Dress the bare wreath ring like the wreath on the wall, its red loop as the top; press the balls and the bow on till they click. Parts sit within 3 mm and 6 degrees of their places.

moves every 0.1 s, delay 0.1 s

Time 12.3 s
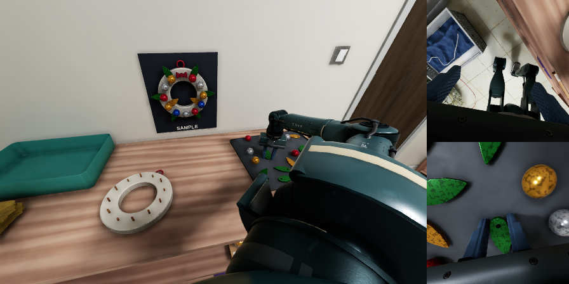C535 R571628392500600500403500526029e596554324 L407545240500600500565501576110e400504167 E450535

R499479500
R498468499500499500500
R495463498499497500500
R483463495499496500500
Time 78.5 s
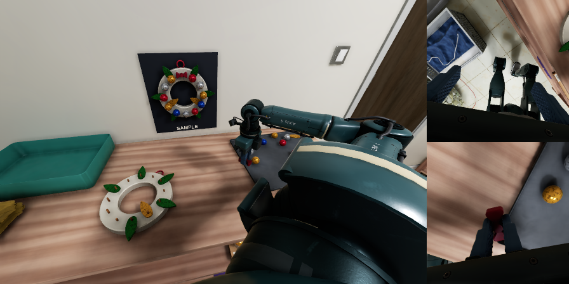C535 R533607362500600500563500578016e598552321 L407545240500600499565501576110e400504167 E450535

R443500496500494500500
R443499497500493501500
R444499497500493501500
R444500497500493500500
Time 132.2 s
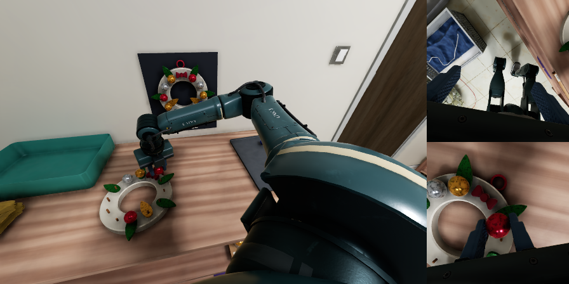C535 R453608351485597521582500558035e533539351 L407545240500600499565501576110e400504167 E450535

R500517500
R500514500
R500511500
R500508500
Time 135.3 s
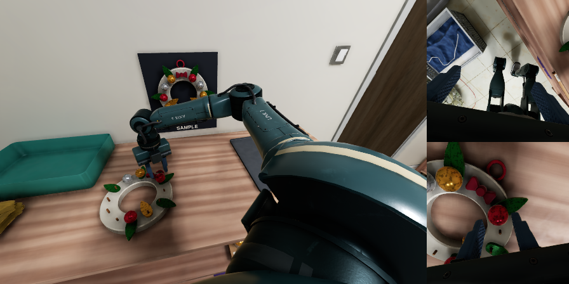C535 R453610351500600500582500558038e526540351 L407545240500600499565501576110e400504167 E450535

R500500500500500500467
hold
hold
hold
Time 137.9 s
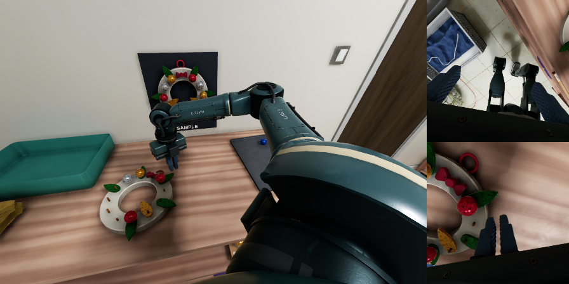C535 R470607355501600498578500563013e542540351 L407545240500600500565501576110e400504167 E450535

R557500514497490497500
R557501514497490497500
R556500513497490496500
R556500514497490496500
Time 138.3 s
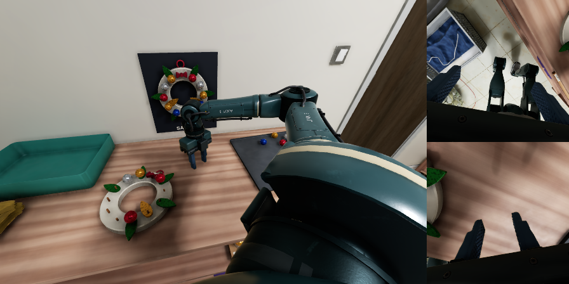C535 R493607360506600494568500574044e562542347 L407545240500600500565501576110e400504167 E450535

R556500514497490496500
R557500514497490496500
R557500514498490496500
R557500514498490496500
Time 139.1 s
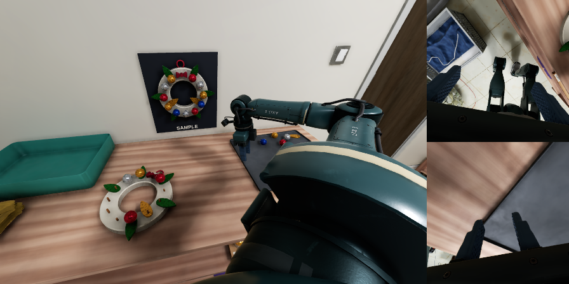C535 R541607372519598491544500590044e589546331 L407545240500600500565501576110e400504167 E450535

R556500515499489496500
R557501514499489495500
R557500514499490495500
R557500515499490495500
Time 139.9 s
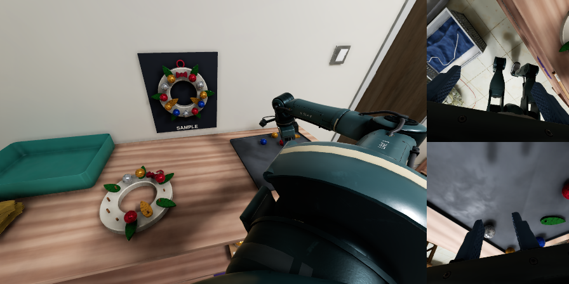C535 R589607384532595494516500599044e600548319 L407545240500600500565501576110e400504167 E450535

R557499515500490495500
R556500516500490495500
R556500516501490495500
R555501516501489495500e497501504
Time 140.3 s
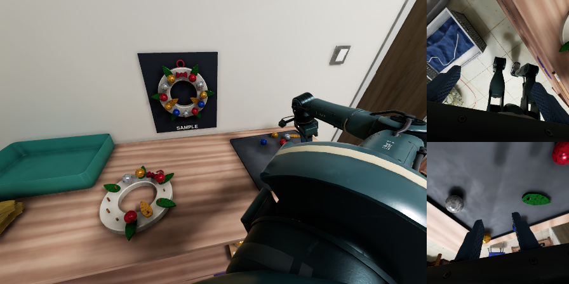C535 R613607390539592499501501600044e601548317 L407545240500600500565501576110e400504167 E450535

R554504516501489496500e494503508
R546510515501490496500e491503512
R537514512501492496500e490503512
R522515508502494497500
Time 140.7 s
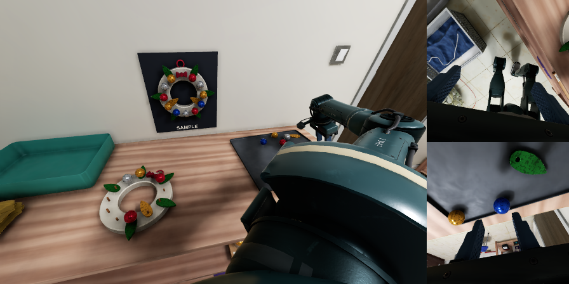C535 R636609396544590505487501599044e599548321 L407545240500600500565501576110e400504167 E450535

R511514505501495498500
R503509503
hold
R499500501501500500500
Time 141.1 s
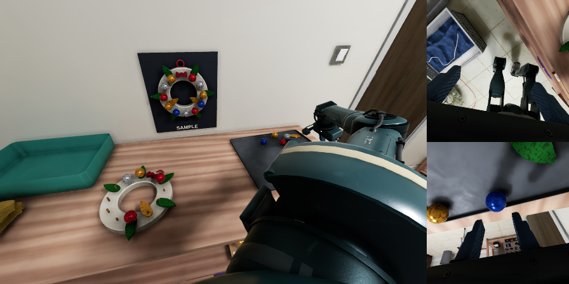C535 R642614398546588509480501598044e596549323 L407545240500600500565501576110e400504167 E450535

hold
hold
hold
hold
R499500500
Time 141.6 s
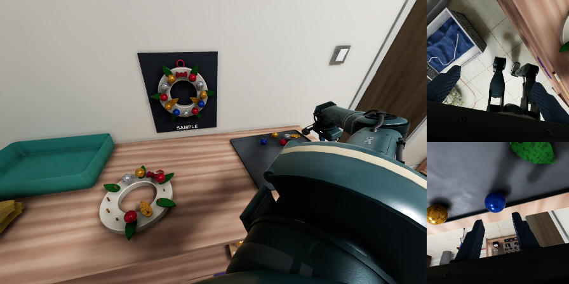C535 R642614399546588510480500598044e597549323 L407545240500600499565501576110e400504167 E450535

hold
hold
hold
R500516500
R500529500
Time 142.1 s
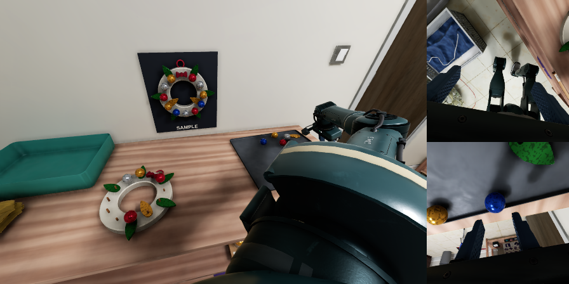C535 R642614399546588510480500598044e597549323 L407545240500600499565501576110e400504167 E450535

R501528501
R501518501
R500508501
hold
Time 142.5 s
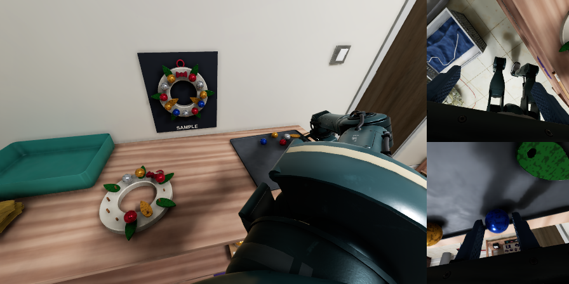C535 R642625398546588509480500598044e593550327 L407545240500600499565501576110e400504167 E450535

hold
R500500499500500500483
hold
hold
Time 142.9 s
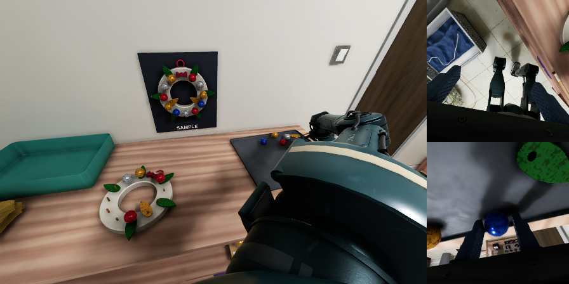C535 R642625399546588510480500598042e593550327 L407545240500600500565501576110e400504167 E450535

hold
hold
hold
R500491500
R499480499
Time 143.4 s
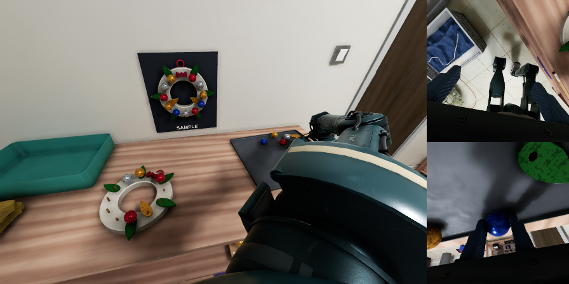C535 R642625399546588510480500598035e593550327 L407545240500600499565501576110e400504167 E450535

R497470498
R492466497
R478468494499499500500e515496481
R464472490
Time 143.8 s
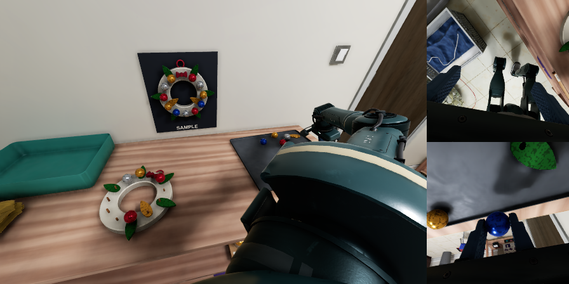C535 R641614398546588510480499598035e598548322 L407545240500600499565501576110e400504167 E450535

R453481486500499500500
R448491483
R444498483500499500500e507501489
R443501483499499500500
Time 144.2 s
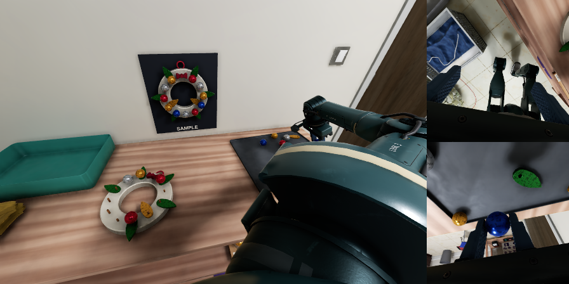C535 R626606394546588511478499598035e604547313 L407546240500600499565501576110e400504167 E450535

R443502482499499501500
R443501481499499501500
R443502481499499501500e497502505
R443502481499498500500e494504510
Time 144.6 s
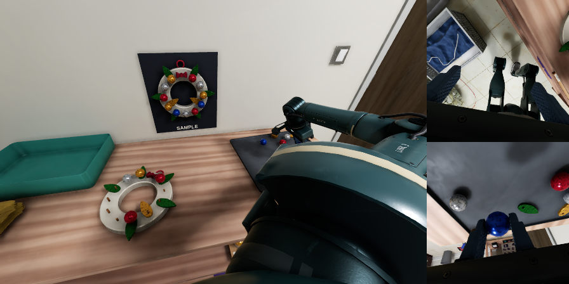C535 R600605386546588512476499597035e605546312 L407545240500600499565501576110e400504167 E450535

R443502480e493502512
R444501480499499501500e489500517
R444502479499499501500e486501520
R445501479
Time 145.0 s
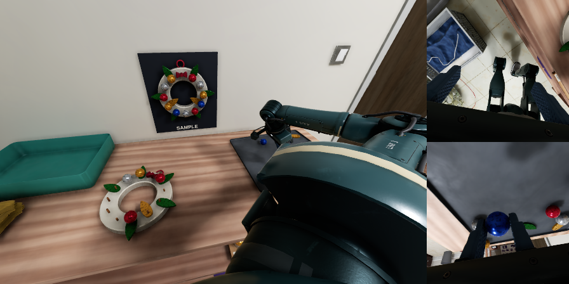C535 R576605378546588513474499597035e602547317 L407545240500600499565501576110e400504167 E450535

R445501479499499500500
R446501478499499500500
R446501478
R446500477500499500500
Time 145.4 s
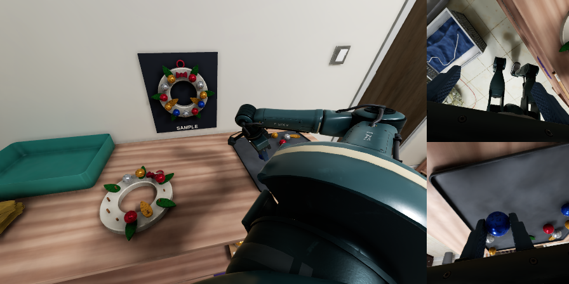C535 R553605369546588513473500596035e593546327 L407545240500600499565501576110e400504167 E450535

R447500477500498500500
R447500476
R447500476
R448500476500499501500e453497525
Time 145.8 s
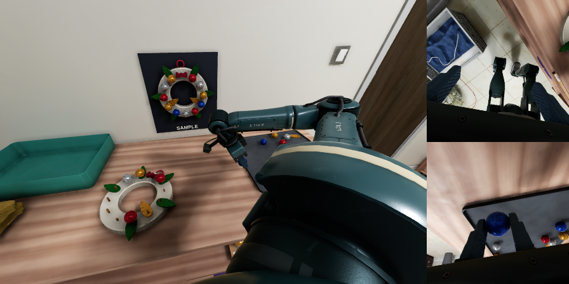C535 R531605359545588514471500596035e578545339 L407545240500600499565501576110e400504167 E450535

R448500475e450496522
R448500474499499500500e446497519
R448500474499499500500e444499515
R448500473e442494510 Le501500500
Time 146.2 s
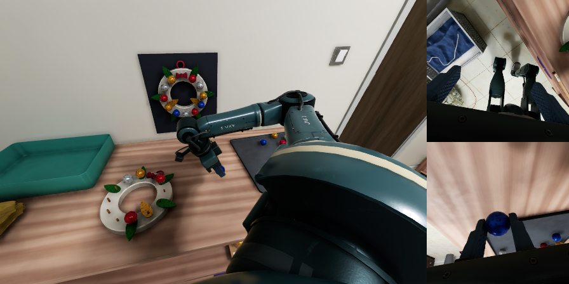C535 R509606349545588514470500595035e557544349 L407546240500600499565501576110e400504167 E450535

R449500472500498501500e441485505
R449500473e438482499
R449500473e438480493
R449500472500499500500e441488489
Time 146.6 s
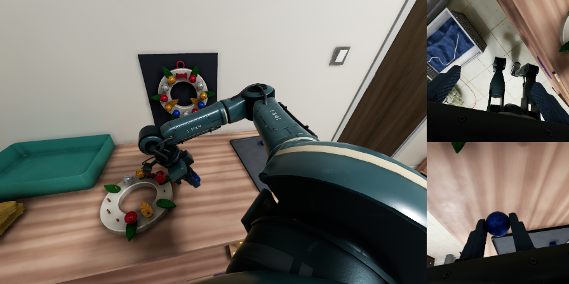C535 R487606337545588515468500595035e531540351 L407546240500600499565501576110e400504167 E450535

R449499472e443496485
R451501472500498501500
R455502474
R462502478
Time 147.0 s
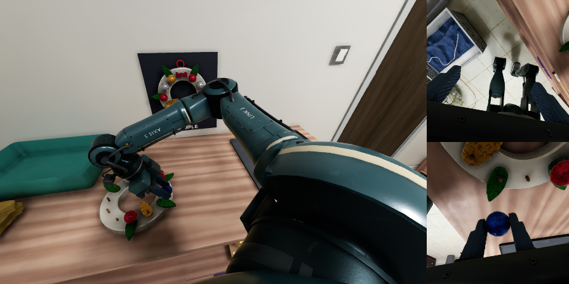C535 R466605325545588516466500594035e507536345 L407545240500600499565501576110e400504167 E450535

R472504484
R481505489500499500500
R491504495
R497502498
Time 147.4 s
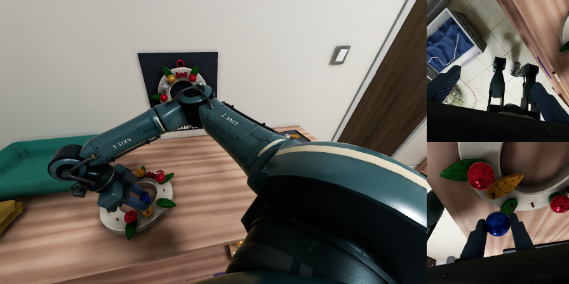C535 R453607318544588517465500594035e494538339 L407545240500600499565501576110e400504167 E450535

hold
hold
R501508502
R502515503
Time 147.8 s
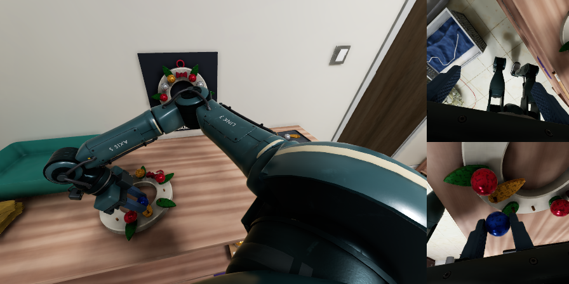C535 R452607318544588517465500594035e493539338 L407545240500600499565501576110e400504167 E450535

R502517502
R501514501
R501511500
R500508500
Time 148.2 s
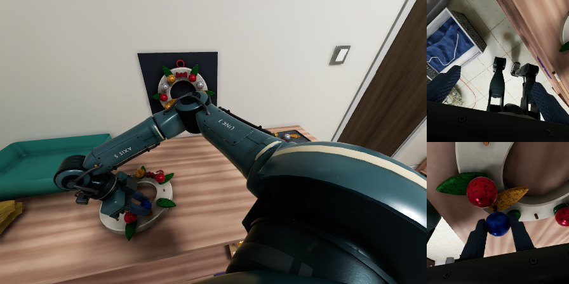C535 R453614318544588517465500594035e493542338 L407545240500600499565501576110e400504167 E450535

R499508500
R500509500
R500507500
hold
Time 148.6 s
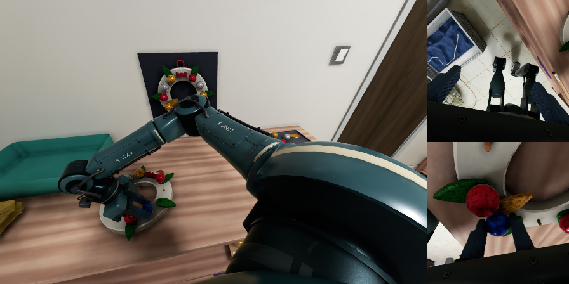C535 R453618318544588517465500594035e493544338 L407545240500600499565501576110e400504167 E450535

hold
hold
R500500500499500500510
R500500500499500500508
hold
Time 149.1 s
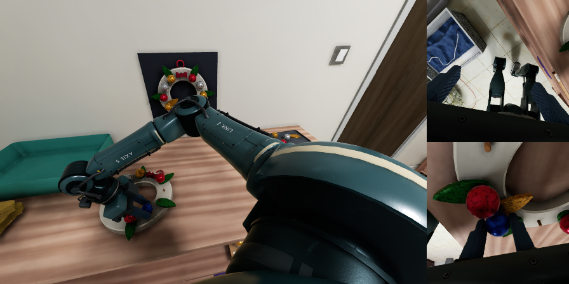C535 R453618318544588517465500594040e493544338 L407545240500600499565501576110e400504167 E450535

R500500500
R500498500
R500490500
R500482500500500501500
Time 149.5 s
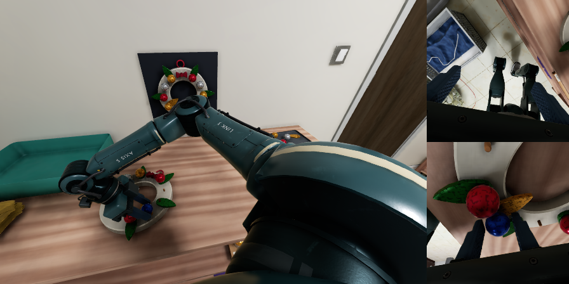C535 R453617318544588516465500594043e493544338 L407545240500600499565501576110e400504167 E450535

R500485500499500505500
R500494500497500508500
R499499501495500512500
R498499500494500515500
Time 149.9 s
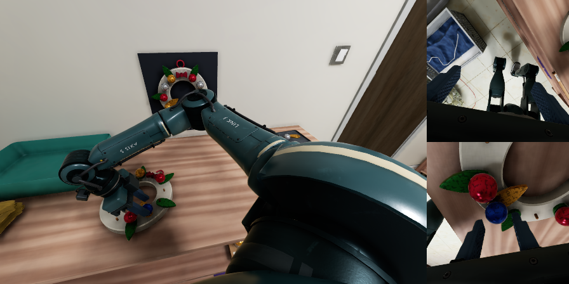C535 R453612318537592514465500594043e497541340 L407545240500600499565501576110e400504167 E450535

R498498499494500516500
R499497499494500516500
R499497500494500515500
R499498500495500514500
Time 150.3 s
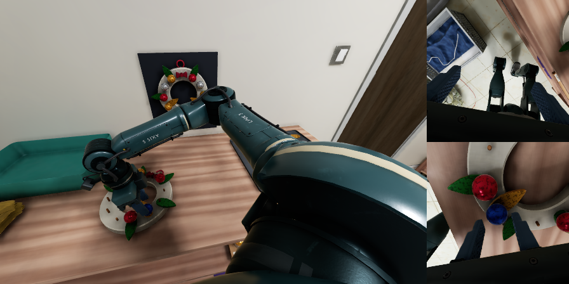C535 R452611318514599505465500594043e508541346 L407545240500600500565501576110e400504167 E450535

R499498500496500511500
R499498500497500507500e514499504
R499499500
R500500500500500501500
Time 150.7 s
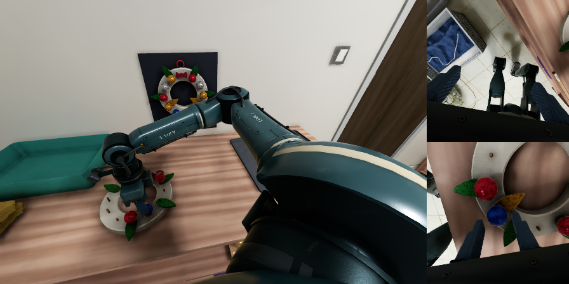C535 R452611318500600500465500594043e517542349 L407545240500600499565501576110e400504167 E450535

hold
R500500500500500500460
R500500500500500500460
R500500500500500500460
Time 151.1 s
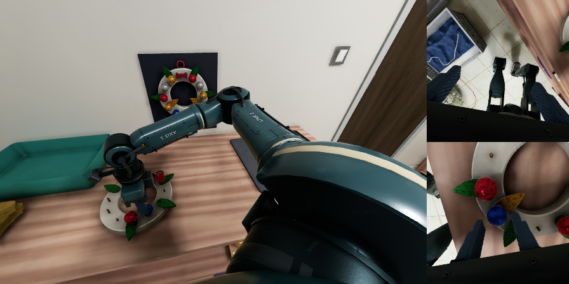C535 R452611318500600500465500594038e518542349 L407546240500600499565501576110e400504167 E450535

R500500500500500500467
hold
hold
hold
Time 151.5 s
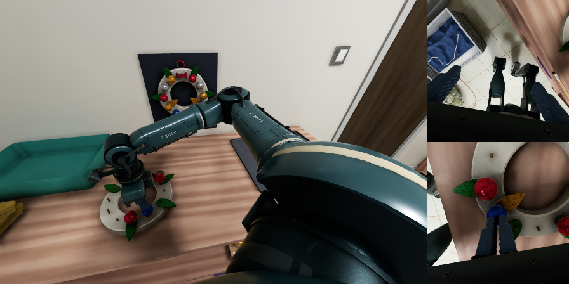C535 R452611318500600500465500594002e518542349 L407546240500600499565501576110e400504167 E450535

hold
hold
R500503500
R500505500
R500508500
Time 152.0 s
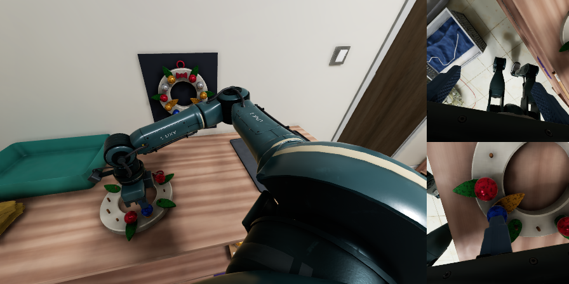C535 R452611318500600500465500594000e518542349 L407546240500600499565501576110e400504167 E450535

R500509500
R500513500
R501516500
R501516500
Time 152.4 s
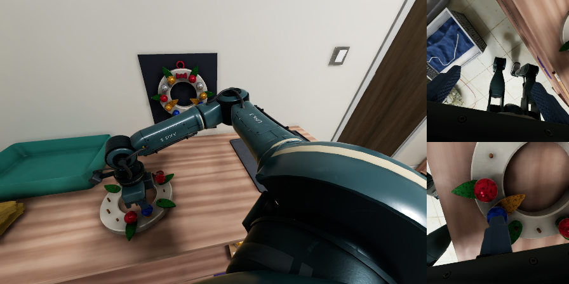C535 R451612318499600501465499594000e517543350 L407546240500600500565501576110e400504167 E450535

R501516500
hold
hold
R501505500
R501496500
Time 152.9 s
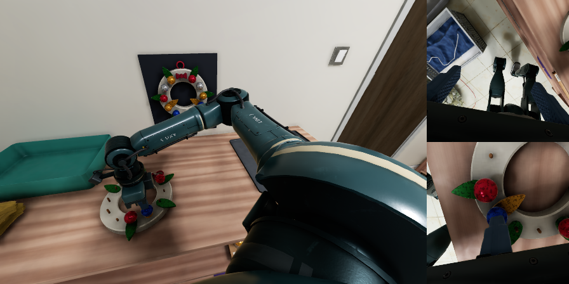C535 R451612318499600501465499594000e517543350 L407546240500600500565501576110e399504167 E450535

R501494500
R501494500
R503493501
R507490504500501500500
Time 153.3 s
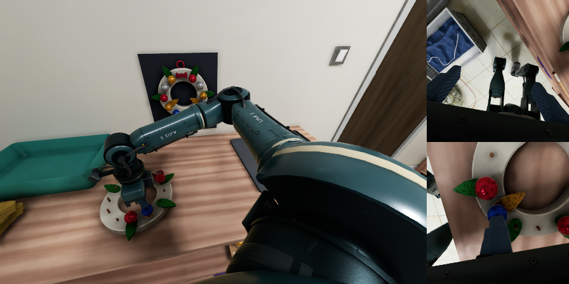C535 R452611318500600500465500594000e518542349 L407545240500600500565501576110e400504167 E450535

R518491511500505500500
R530497517500510500539
R537500521500515500500
R540501522500518500500
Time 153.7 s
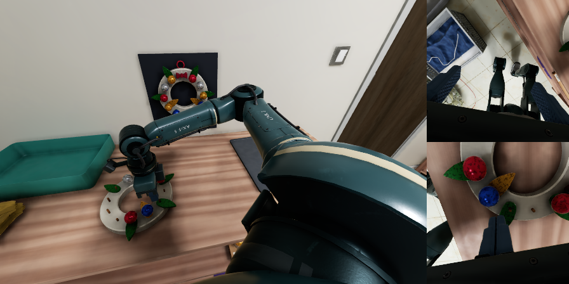C535 R461608323500600500474500597005e527541351 L407546240500600500565501576110e400504167 E450535

R541500523500520500500e549499499
R541500523499520500500e550500496
R541500522499520499500e549502493
R541500523500520499500e547503490
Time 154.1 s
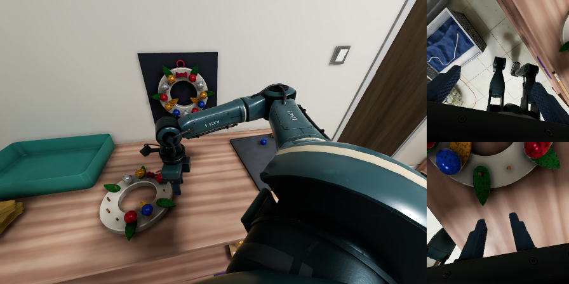C535 R476607331499600500499500600036e548541351 L407545240500600500565500576110e400504167 E450535

R541501523500519499500
R541500523500519500500
R542501522500520500500
R541500523501520499500
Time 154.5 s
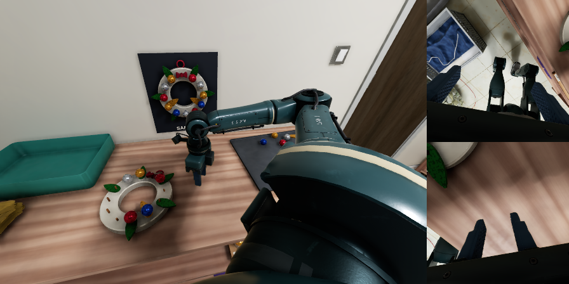C535 R495607342499600499531501595039e567543345 L407545240500600500565501576110e400504167 E450535

R541500523500520499500
R541500523500519500500
R542500523500519500500
R541500523500520499500
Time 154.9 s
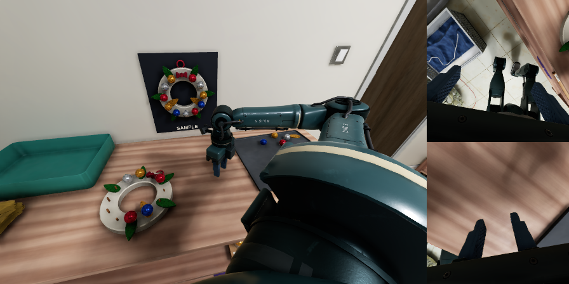C535 R513607352499600500557501582039e584545336 L407545240500600500565501576110e400504167 E450535

R541500522500520499500e524507476
R541501522500520500500e521508478
R541500523500519500500e519505479
R541500523500519500500e514505482
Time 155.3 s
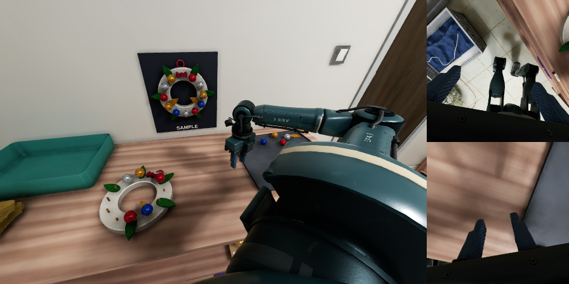C535 R530607361499600499578501562039e594547326 L407545240500600500565501576110e400503167 E450535

R540500523501520499500
R541501522501520499500
R541500522500519500500
R541500523500520500500
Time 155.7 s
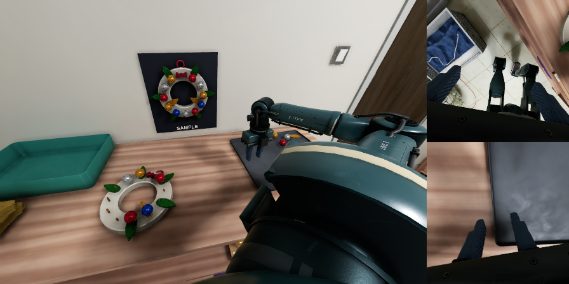C535 R548607371500600500593500537039e600549319 L407545240500600499565501576110e400504167 E450535

R541500523500520500500
R541500523500520499500e503502495
R541500522500519499500e501504498
R540500523500519500500e499503501
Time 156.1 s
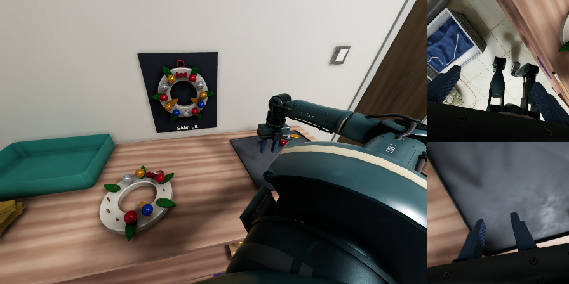C535 R565607380500600500600500509039e602549316 L407545240500600500565501576110e400504167 E450535

R540500523501520500500
R540500523501520499500
R541500523500520499500
R541500522500519500500
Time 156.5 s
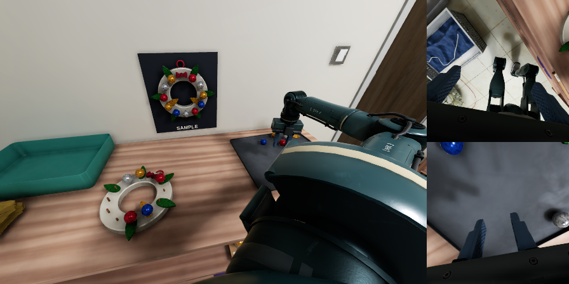C535 R582607390500600500598500480039e601549317 L407545240500600500565501576110e400504167 E450535

R537500520501518500500
R531500518501516499500e490500513
R524500514500512499500
R516500510500508499500
